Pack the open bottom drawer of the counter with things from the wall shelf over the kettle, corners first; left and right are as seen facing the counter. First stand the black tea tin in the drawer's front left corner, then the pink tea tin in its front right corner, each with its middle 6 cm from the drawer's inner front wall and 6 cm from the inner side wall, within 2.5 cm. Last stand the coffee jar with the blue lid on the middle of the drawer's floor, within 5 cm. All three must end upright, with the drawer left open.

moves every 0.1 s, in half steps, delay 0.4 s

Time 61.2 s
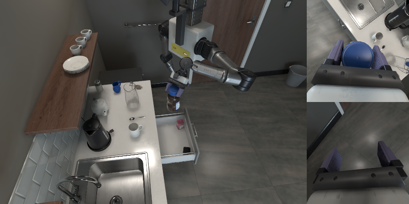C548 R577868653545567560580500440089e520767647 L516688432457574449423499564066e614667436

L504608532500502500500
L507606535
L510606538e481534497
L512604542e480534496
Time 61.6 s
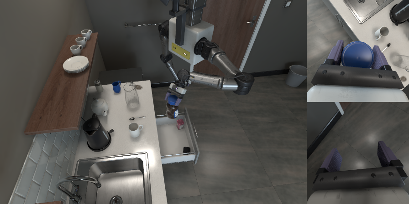C548 R577868653545567560580500440089e520767647 L516712436457574449424500564066e614674436

L513602546501502498500e476540498
L514600549e470550501
L514600549e467552501
L511600552e463556503
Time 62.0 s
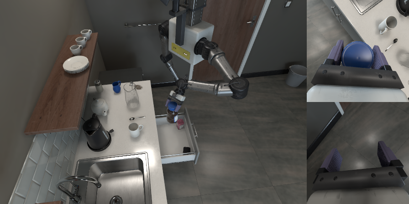C548 R577868653545567560580500440089e520767647 L517735444456574449424500565066e611682435

L510600553500502500500e459562507
L508598555e456566512
L506600555e456570515
L503598555e450572521
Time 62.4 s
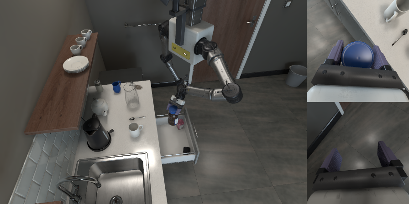C548 R577868653545567560580500440089e520767647 L520757454456574450425500566066e605692435

L501598557e452574525
L499596557501502498500e454574532
L497598558e456574536
L494596559e455574543
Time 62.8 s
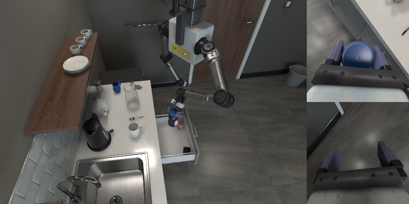C548 R577868653545567560580500440089e520767647 L521778465455574450425500566066e597706437

L493594560500502500500e457574547
L493594560e460572553
L493596560e460570558
L493596560e464568564
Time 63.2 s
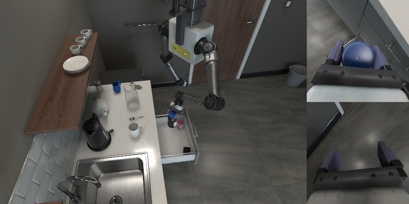C548 R577868653545567560580500440089e520767647 L521797476455574450425500567066e587722444

L492596562e467566569
L492594562501502498500e469564573
L492594562e469560579
L492594559e472556584
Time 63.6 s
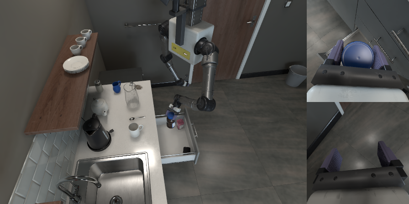C548 R577868653545567560580500440089e520767647 L520817488455574450426500567066e578737455

L493594560e473554593
L492594562500502500500e475552600
L493590560e477546607
L494574547e482534595
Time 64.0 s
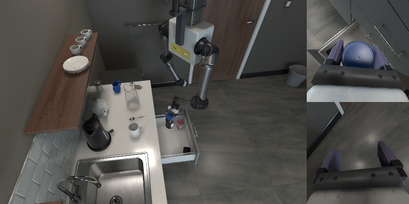C548 R577868653545567560580500440089e520767647 L518841502454574451427500568066e572751470

L497554534e486522575
L500528516
hold
L500498497
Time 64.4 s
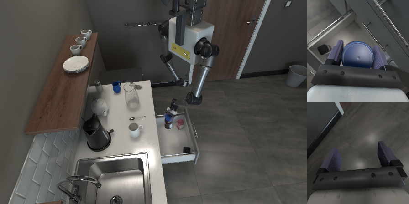C548 R577868653545567560580500440089e520767647 L516860515454574451427499568066e566762492

hold
hold
hold
R500502500 L500500500
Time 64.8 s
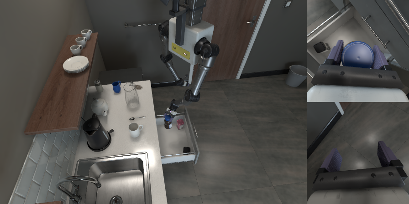C548 R577868653545567560580500440089e520767647 L516866518454574451427500568066e565765502

R500508500e500508500 L500506500e501508498
R500516500e499516502 L500514500e501516498
R500524500e499526502 L502522501e501526496
R500530500e499532502 L501530498e501532496
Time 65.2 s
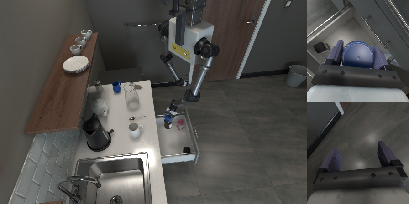C548 R577868653545567560580500440089e520767647 L515866518454574451427500568066e565765502

R500540497e500540500 L500538500e500538497
R500546500e503544497 L500544500e500544503
R500554500e509546489 L499552502e499546510
R500550500e508546491 L500550500e501544508
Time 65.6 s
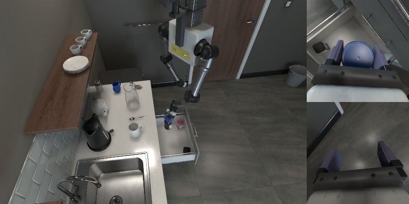C548 R577871653545567560580500440089e520770646 L515869518454574451427500568066e565768502

R501544498e503542497 L500542500e500542500
R498540499e499542502 L500538500e501540496
R498542499e499542502 L500540500e500542497
R500542500e500542500 L502542501e500542500
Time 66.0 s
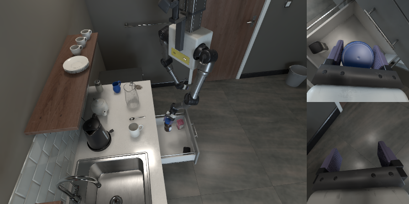C548 R576881653545567560580500440089e521779645 L515879518454574451427500568066e565777504

R502542501e500542500 L502540501e500542497
R500542500e500542500 L500540500e501542498
R498542499e499542502 L498540499e500542497
R498544499e501544498 L499542502e500542500
